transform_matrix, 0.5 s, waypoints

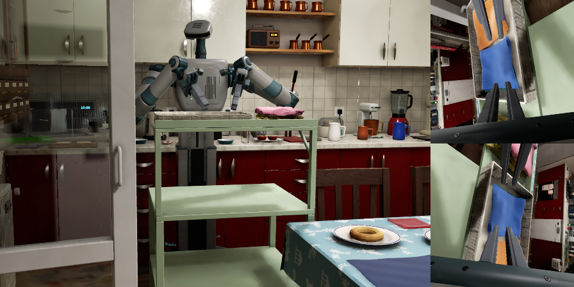R 766 -104 1218, 64 36 -68, 72 0 69, 15. L 766 26 1218, 66 -31 -69, -72 -1 -69, 15. Base. Camera 2793 -467 1301, -97 20 -12, 20 98 1
right matrix: -0.250 0.723 0.643 0.766 0.933 0.002 0.360 -0.104 0.259 0.690 -0.675 1.218; gripper: 0.015
left matrix: -0.210 -0.722 0.659 0.766 -0.951 -0.005 -0.310 0.026 0.227 -0.691 -0.686 1.218; gripper: 0.015
base: 0.000 0.000 0.000

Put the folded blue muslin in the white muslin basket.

right matrix: -0.214 0.806 0.552 0.743 0.933 0.000 0.361 -0.114 0.291 0.592 -0.751 1.276
left matrix: -0.172 -0.805 0.568 0.742 -0.956 -0.003 -0.294 0.037 0.238 -0.593 -0.769 1.275
